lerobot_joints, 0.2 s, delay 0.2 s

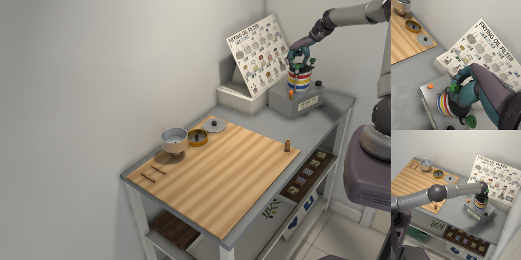R joints 84 57 36 62 5 51 -70, 407 -535 1110, -1 1 -100, 100 0 -1, 18, tips 13 29 124, 24 61 125, 6 63 125, -9 40 62, -21 39 56. Torso joints 836. Base. Camera 198 854 1769, 39 -71 -59, -90 -42 -8
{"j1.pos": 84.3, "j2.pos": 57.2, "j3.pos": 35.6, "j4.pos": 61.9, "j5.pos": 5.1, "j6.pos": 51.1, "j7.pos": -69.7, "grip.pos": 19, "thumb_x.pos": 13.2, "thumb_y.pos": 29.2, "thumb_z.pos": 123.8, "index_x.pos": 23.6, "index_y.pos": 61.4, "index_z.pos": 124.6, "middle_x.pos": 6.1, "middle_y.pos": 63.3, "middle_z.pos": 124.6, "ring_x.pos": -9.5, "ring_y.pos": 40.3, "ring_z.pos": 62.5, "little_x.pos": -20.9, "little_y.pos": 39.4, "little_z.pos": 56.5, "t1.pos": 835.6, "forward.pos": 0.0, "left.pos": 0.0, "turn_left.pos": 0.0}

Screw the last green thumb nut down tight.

{"j1.pos": 63.9, "j2.pos": 42.1, "j3.pos": 5.6, "j4.pos": 81.5, "j5.pos": 8.3, "j6.pos": 20.5, "j7.pos": -18.0, "grip.pos": 3, "thumb_x.pos": 17.5, "thumb_y.pos": 52.0, "thumb_z.pos": 115.8, "index_x.pos": 21.6, "index_y.pos": 51.8, "index_z.pos": 121.7, "middle_x.pos": 5.5, "middle_y.pos": 51.3, "middle_z.pos": 119.7, "ring_x.pos": -10.5, "ring_y.pos": 40.4, "ring_z.pos": 58.5, "little_x.pos": -20.8, "little_y.pos": 39.9, "little_z.pos": 53.0, "t1.pos": 835.5, "forward.pos": 0.1, "left.pos": 0.1, "turn_left.pos": 0.0}
